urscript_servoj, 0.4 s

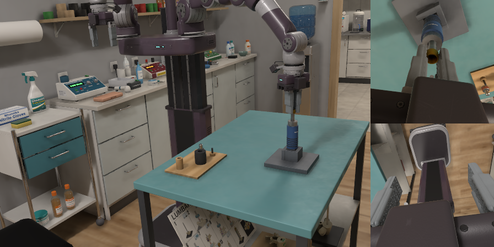R joints -23 6 13 119 0 42 23, 344 -65 444, 0 0 -100, 0 -100 0, 94. L joints 69 73 7 55 0 45 -16, 250 685 199, -1 -1 -100, 79 -61 0, 17. Torso joints 977. Base. Camera 1405 1013 537, -79 -53 -30, -53 84 -7
servoj([-0.4030, 0.1113, 0.2183, 2.0853, 0.0015, 0.7267, 0.4018]) # right
rq_move(0) # right
servoj([1.2034, 1.2711, 0.1211, 0.9644, -0.0044, 0.7906, -0.2816]) # left
rq_move(209) # left
set_torso([0.977])
set_base([0.000, 0.000, 0.0000])

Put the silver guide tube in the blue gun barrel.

servoj([1.2041, 1.3492, 0.1217, 0.9092, -0.0048, 0.7607, -0.2820]) # left
rq_move(255) # left
set_base([0.000, 0.000, -0.0002])
